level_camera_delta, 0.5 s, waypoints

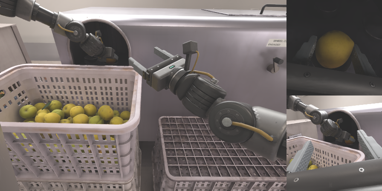R 9 148 437, -62 -18 77, 79 -16 60, 85. L -184 291 837, 19 54 82, 97 0 -23, 65. Camera 1214, 1 55 84, 100 -2 0

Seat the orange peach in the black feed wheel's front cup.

R500500499500500500500 L500507500500500500497
